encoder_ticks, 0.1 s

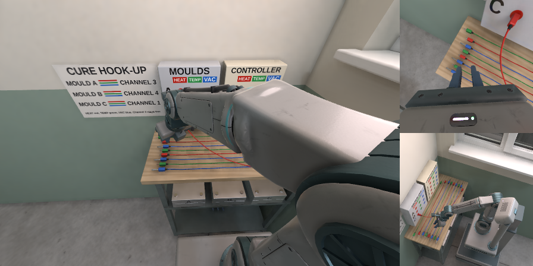R joints 2 -10 31 120 11 39 -11, 425 232 159, 41 27 -87, 54 -84 -1, 22. Torso joints 319. Base. Camera 8 146 539, 76 -4 -65, -6 -100 0
2076,1940,2395,3415,2175,2490,1926,22,319,0,0,2048

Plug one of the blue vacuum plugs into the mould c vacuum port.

2015,1956,2325,3425,2291,2506,1664,22,319,0,0,2048
